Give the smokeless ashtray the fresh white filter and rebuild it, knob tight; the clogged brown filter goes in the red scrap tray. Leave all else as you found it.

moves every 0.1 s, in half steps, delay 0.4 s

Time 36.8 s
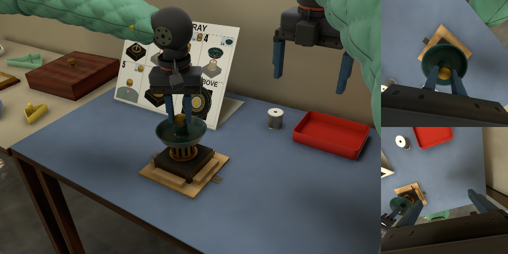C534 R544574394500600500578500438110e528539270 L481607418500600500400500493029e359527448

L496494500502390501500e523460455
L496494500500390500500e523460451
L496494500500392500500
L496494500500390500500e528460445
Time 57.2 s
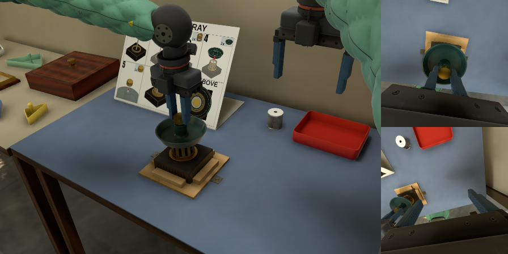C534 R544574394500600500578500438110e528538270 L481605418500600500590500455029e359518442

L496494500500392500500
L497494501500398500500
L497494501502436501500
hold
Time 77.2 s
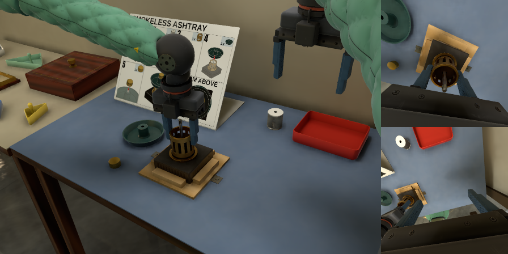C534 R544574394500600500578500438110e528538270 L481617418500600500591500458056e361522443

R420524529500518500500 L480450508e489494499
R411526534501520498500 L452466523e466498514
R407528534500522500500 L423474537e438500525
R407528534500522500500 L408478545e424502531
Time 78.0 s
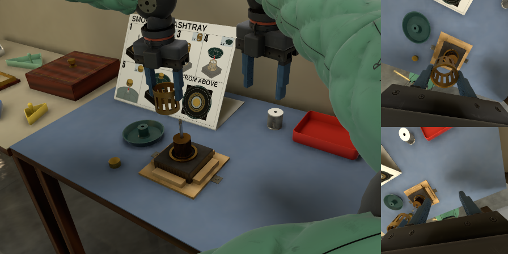C534 R520582403500600500564500423068e526535278 L469591425500600500591500458056e341513444

R412538532499522502500 L405494546e417520523
R415542531499522502500 L414494542e427520519
R424544526500520500500 L430496532e444520517
R445546519502516501500 L453496521e465516511
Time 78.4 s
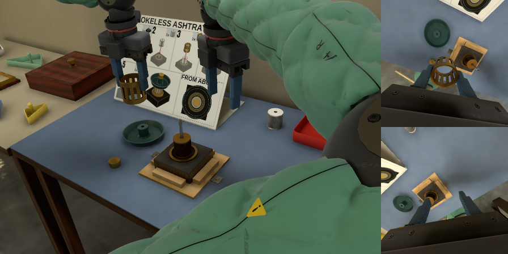C534 R501590410500600500550500413068e523532287 L448589435500600500591500458056e320514449

R465550511502512501500 L471496512e483512507
R486560502 L487498503e499508506
R496570498 Le509506505
R501570498
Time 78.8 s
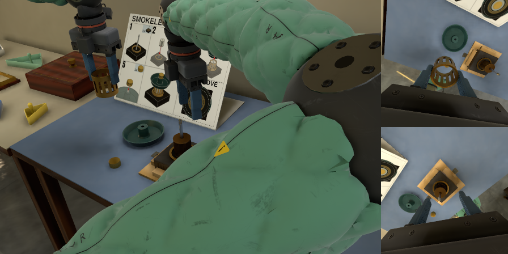C534 R483600417500600499536499407068e520530297 L431589443500600500590500457056e305517452

R499562497e509530522
R497542496
R499522497
R499508497
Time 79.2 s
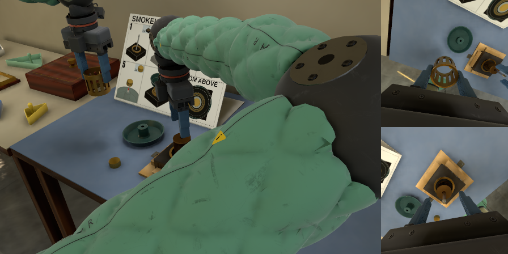C534 R481615418500600500532500405068e521536301 L429589444500600500591500457056e303518451

hold
hold
R500496500500500500460
R500496500500500500460
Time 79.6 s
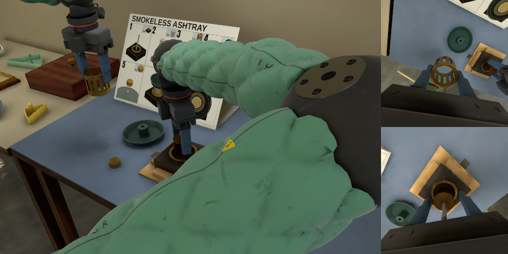C534 R481624418500600500532500405068e522538302 L429589444500600500591500458056e303517452

R498496499500500500460 L498496499
R499498497500500500460
R499498497500500500490
R499498497500500500490
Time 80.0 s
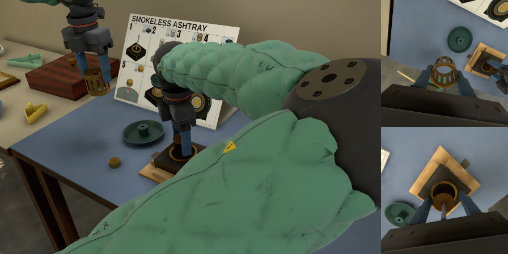C534 R481624418500600500532500405060e522538303 L429589444500600500591500458056e303517452

R498498499500500500490
hold
hold
hold
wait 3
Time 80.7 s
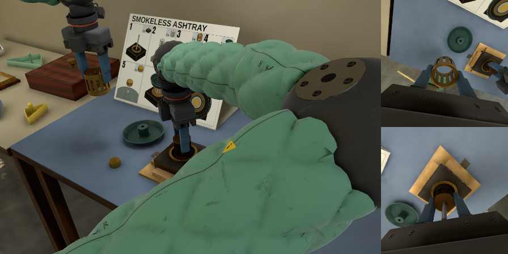C534 R480624418500600500532500405042e522538303 L429589445500600500591500458056e303517452

hold
L502496496
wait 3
R499478497
R499456497
R499432497e491482500
R499414497e486472497
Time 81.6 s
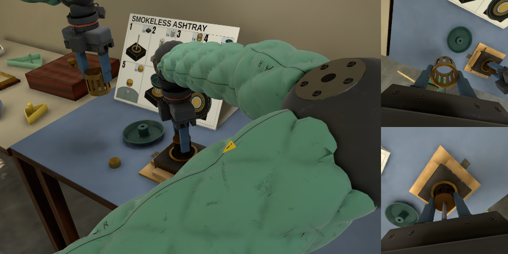C534 R480624418500600500532500405042e522538303 L429589444500600500591500458056e303517452

R498408499e486472497
R500414500e488480501
R509424500e490484502
R521440502
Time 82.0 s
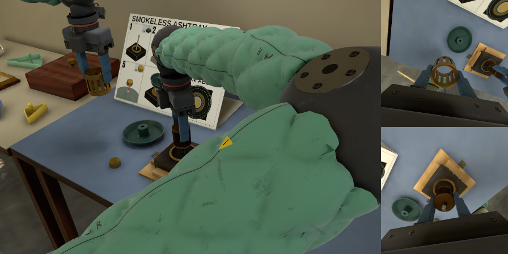C534 R481610418500600500532500405042e520532300 L429589444500600500591500458056e303517451

R553464511
R585482518
R600500519e512528515
R602510520e512528517
